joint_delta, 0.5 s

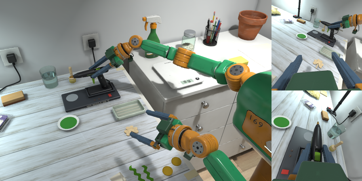R joints 61 73 -32 40 87 -53 -57, 469 -581 121, 79 -21 -57, 0 -94 34, 31. L joints 71 6 -74 94 -131 39 -136, 405 -209 136, 34 -87 -36, -82 -47 34, 80. Torso joints 644. Camera 623 260 682, -30 -72 -62, -92 39 0

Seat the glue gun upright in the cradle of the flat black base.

R507497500494496496497521 L500500500499501500500500
